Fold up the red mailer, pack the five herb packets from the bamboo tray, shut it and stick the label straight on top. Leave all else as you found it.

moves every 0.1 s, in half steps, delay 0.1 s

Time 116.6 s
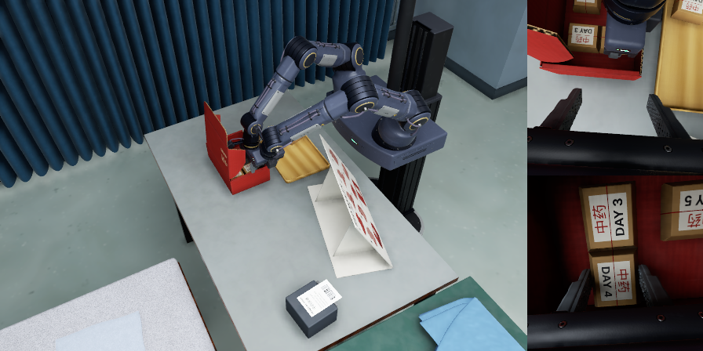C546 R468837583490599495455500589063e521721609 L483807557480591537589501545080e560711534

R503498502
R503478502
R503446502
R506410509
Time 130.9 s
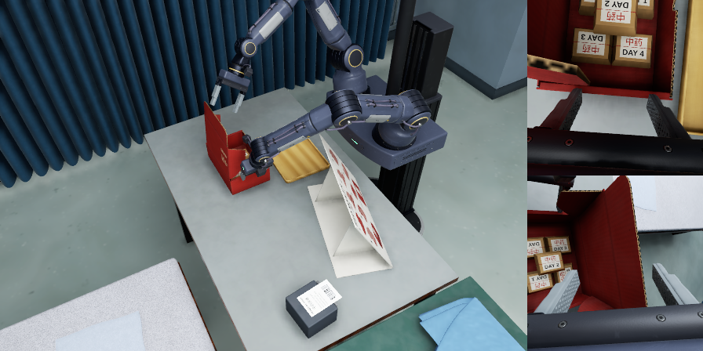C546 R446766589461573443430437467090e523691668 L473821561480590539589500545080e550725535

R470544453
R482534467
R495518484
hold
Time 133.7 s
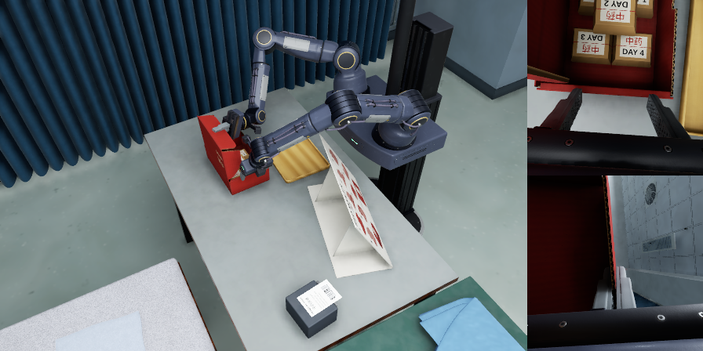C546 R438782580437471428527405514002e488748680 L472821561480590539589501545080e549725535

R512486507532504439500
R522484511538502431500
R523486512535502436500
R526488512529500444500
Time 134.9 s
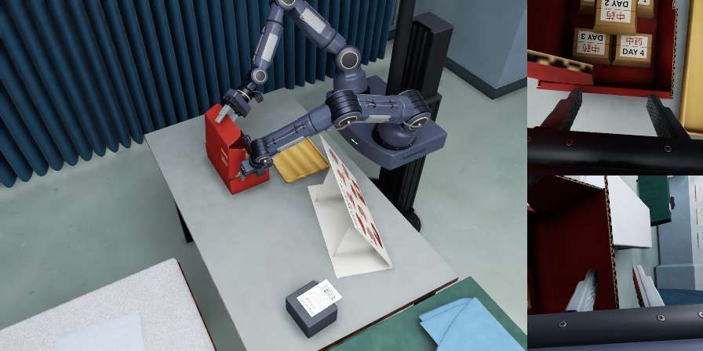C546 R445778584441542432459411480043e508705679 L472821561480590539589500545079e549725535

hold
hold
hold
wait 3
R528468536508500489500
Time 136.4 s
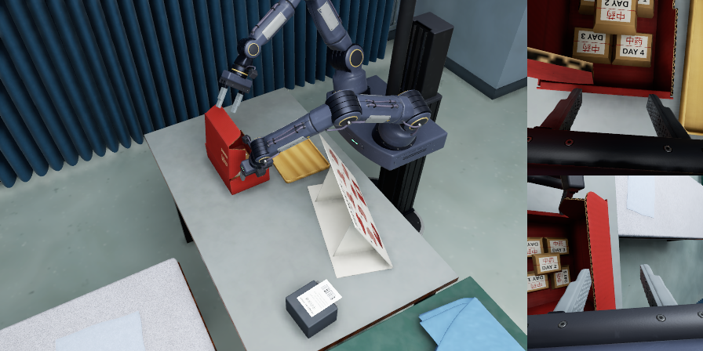C546 R449761587465579450427444461060e526689660 L472821561480590539589500545079e549725535

R478498469531504458500
R475516477529504461500
R473532483526504465500
R480540490517502473500
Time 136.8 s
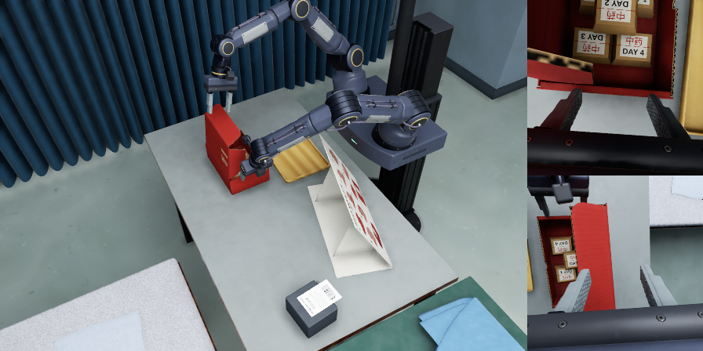C546 R444762581491595470413478455060e512705641 L472821561480590539589500545079e550725535

R491538496509500484500
R497522500
R500508500
hold
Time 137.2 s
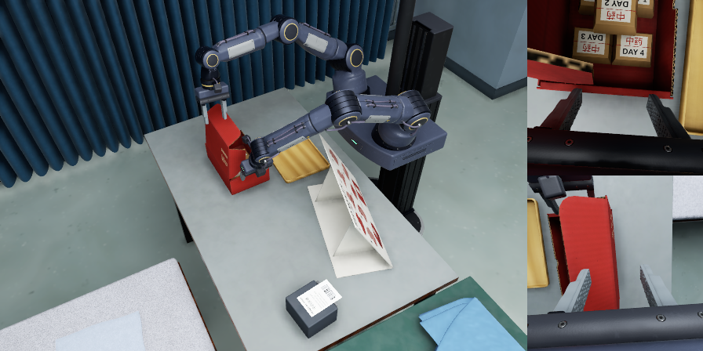C546 R442769580501597477411490455060e508712636 L472821561480590539589500545079e550725535

hold
R516514509
R530530517502500501500
R542534524
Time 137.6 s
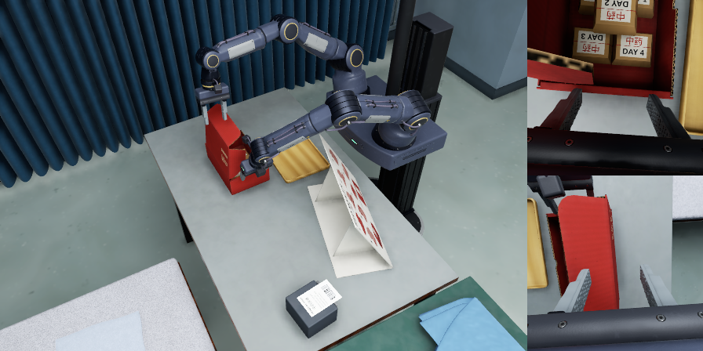C546 R444771581500597476411489455060e510708639 L472821561480590539589500545079e550725535

R548534526
R551540528
R553546529
R551554528
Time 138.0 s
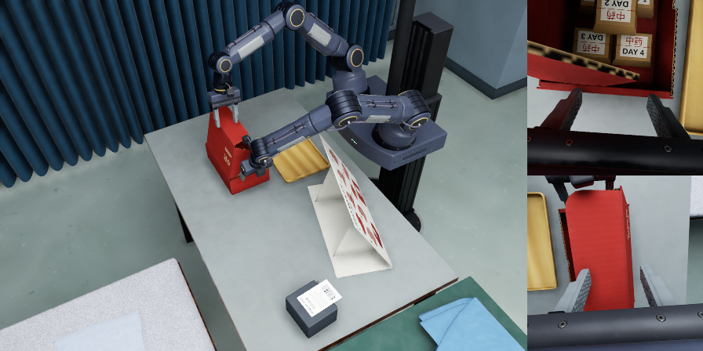C546 R454780586500597477412489455060e515700645 L472821561480590539589500545080e550725535

R550562527501500498500
R541566523
R531564515499500502500
R518558509493500512500
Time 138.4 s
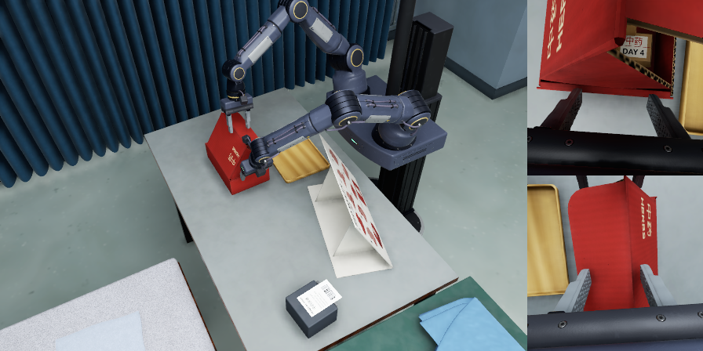C546 R463793590500597477411489455060e516698648 L472821561480590539589500545080e549725535

R509550504489500522500
R502544501489500522500e504496501
R496540499491500516500e498504493
R492538497494500511500e490512490
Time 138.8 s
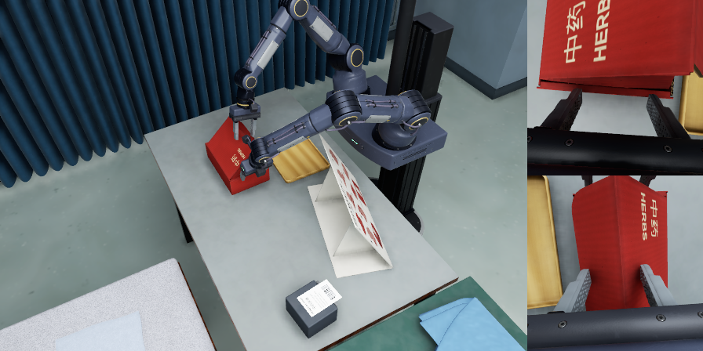C546 R465803591488595471414475456060e517698649 L472821561480590539589500545079e549725535

R492534497497500508500
R494530498496500509500
R497528500493500512500
R505526504489500522500
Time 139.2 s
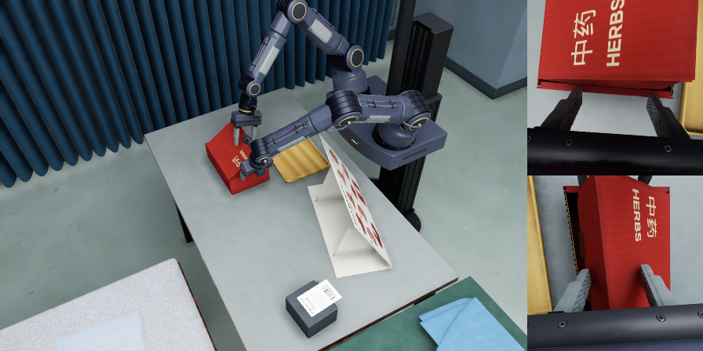C546 R464810591482593468415468457061e515700648 L472821561480590539589500545079e549725535

R510524507485500526500
R506512505490500520500
hold
R500498500
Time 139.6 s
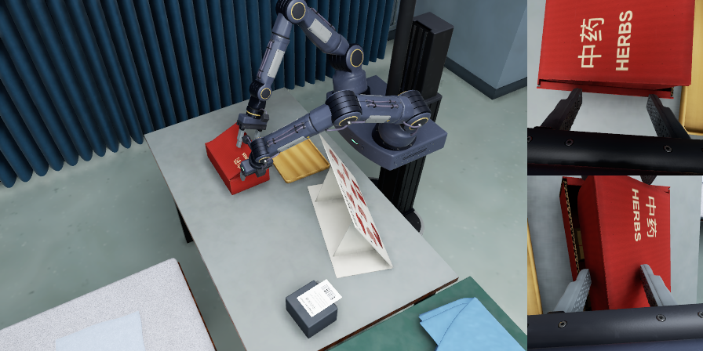C546 R465814592469587461421454460061e515699649 L472821561480590539589500545079e549725535

hold
hold
R503502502512500477500
R509506504525500453500
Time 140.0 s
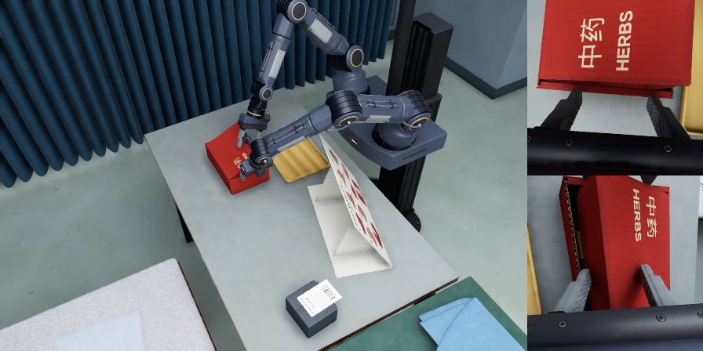C546 R466814592469587461421453460061e515699649 L472821561480590539589500545079e549725535

R512510507528500449500
R514514508525500453500
R516518509520500463500
R516522509515500469500
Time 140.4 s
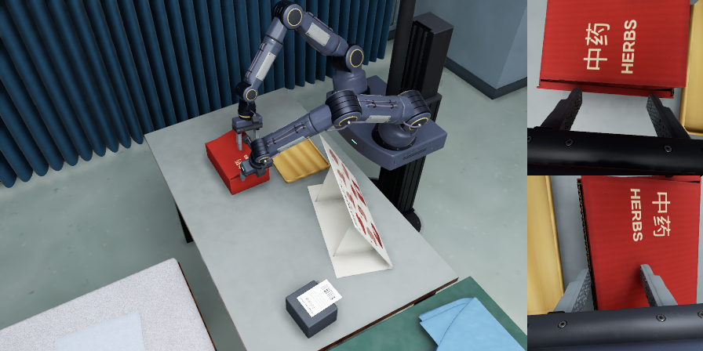C546 R468816593502598478411492455061e509707644 L472821561480590539589500545079e550725535

R512524507511500478500
R509524504507500488500
R506516502
R504506501502500497500
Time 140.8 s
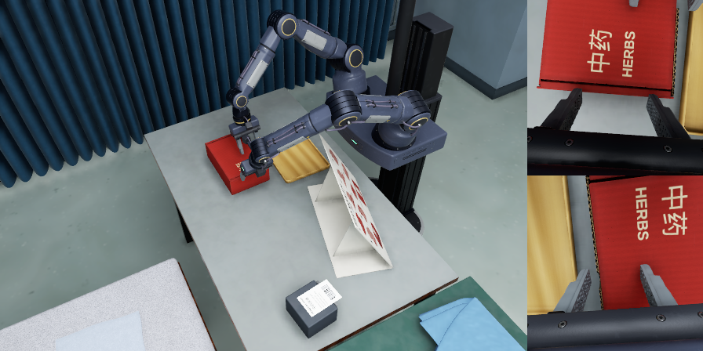C546 R469820594514598484411506455060e506711642 L472821561480590539589500545079e550725535

hold
hold
R493460510494508498465 L506468492481498516500
R477420518487518498500e516462542 L509420482466496532460
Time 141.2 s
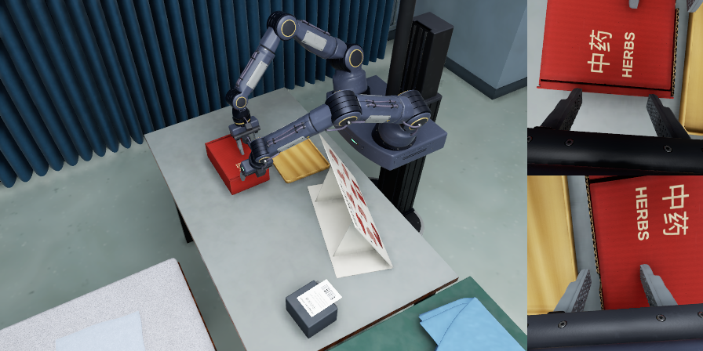C546 R469820594514598484411506455060e506711642 L472821561480590539589500545079e549725535

R453424533478532499500 L508392479459494545460
R436458542471542499500 L510402473457492548460
R425486547466548499500 L509420472457490548500
R423490547466548499500 L507424473459490549500
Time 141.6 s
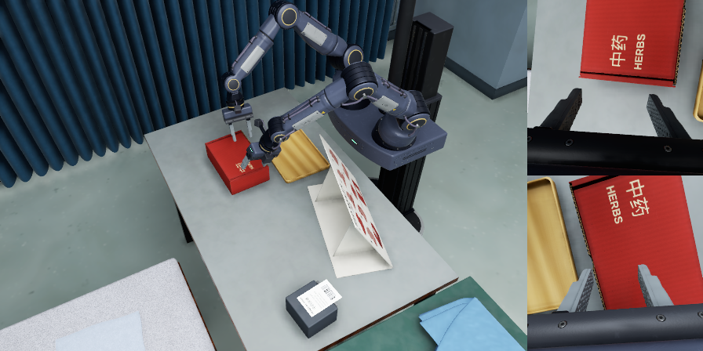C546 R458808601509593464402501479040e506706658 L474801555448585510579543543071e565698548

R429490545468544499500 L512422474460490550470
R439490539472540501500 L515418466460490550500e519460636
R457492528479528502500 L522412454459490552500e514478620
R478496513490514500500 L529414437461490549500
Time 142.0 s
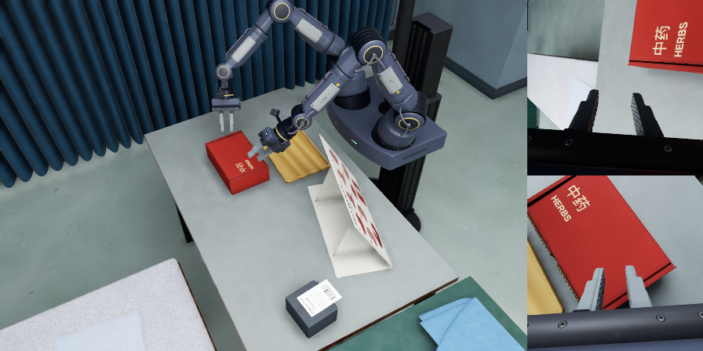C546 R444806611494583444400500510025e504709671 L476784549421559485553579531039e572689573

R492498504496506499500 L541424411469492539500
L551436384479496529500
L556456370491500516500
L559470370498504506500
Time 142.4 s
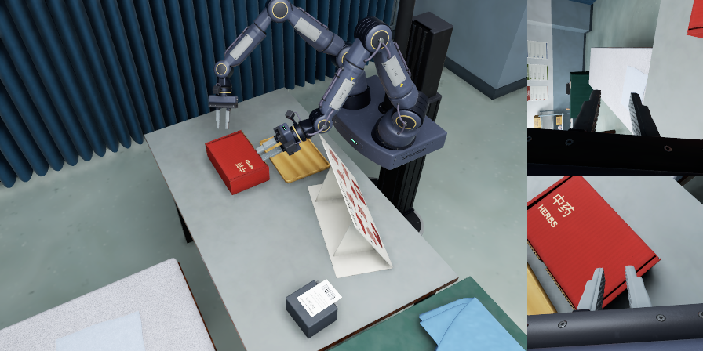C546 R442806612492581442401501514025e504710672 L485770529410533473530594516034e578686566

L558478374503504500500
L557478376504504498500
L559478370504504498500e546508427
L558478374504506498500e527514443
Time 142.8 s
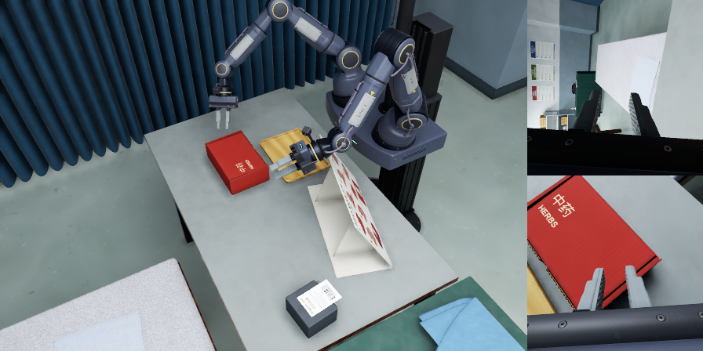C546 R442805612492581442401500514025e504710672 L496765502409533476530594517034e590686547

L557478373504506498500
L557480376504506498500
L558480374504506498500
L560478372504504498500
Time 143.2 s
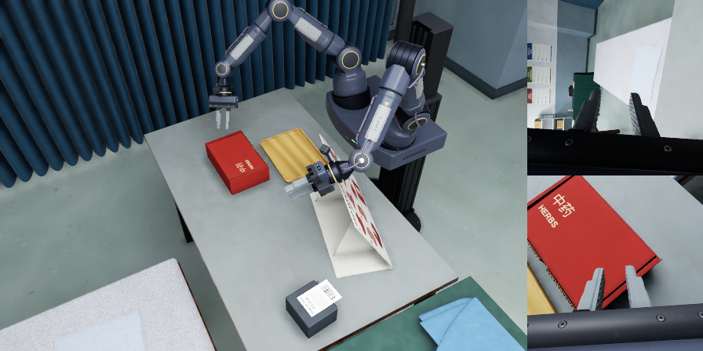C546 R442805612492581442401500514025e504710672 L505761478408535481532593518034e592689538

L560478372504504498500
L559482377504504501500e474558431
L566492377504504501500
L573508388504504498500
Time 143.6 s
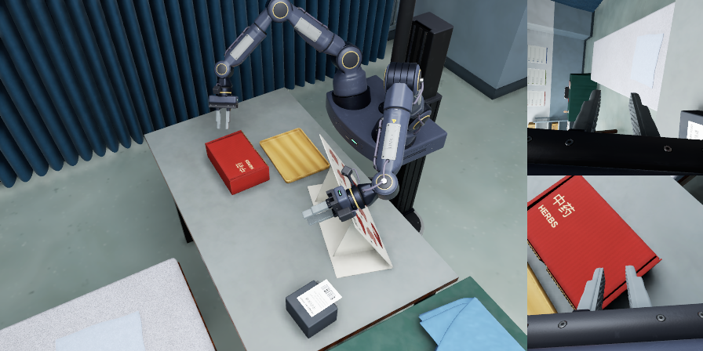C546 R442805612492581442401500514025e504710672 L519756447408537486534592521034e587702522

L586534404504504498500
L594562427506504499500
L583592459506502499500
L563612489504500498500
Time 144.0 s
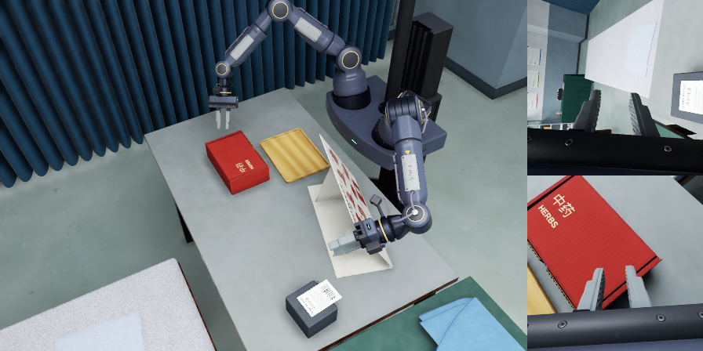C546 R442806612492581442401500514025e504710672 L534764429409540490537590523034e590715509

L541628515504500495500
L525630533504500495500
L512620541504500495500
L509606539502500494500
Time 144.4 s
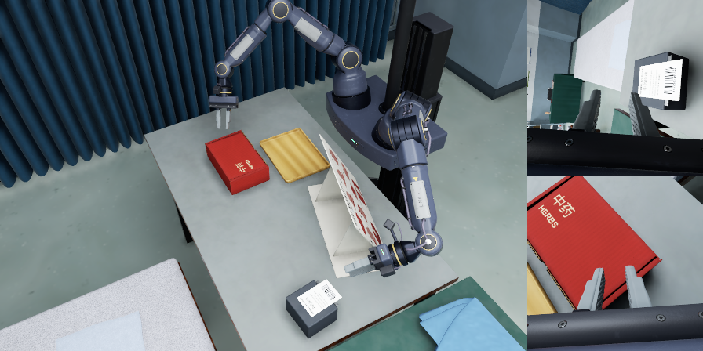C546 R442805612492581442401500514025e504710672 L544790430410542492539588526034e591726502

L505576526
L504540515501500498500
L501516508
hold
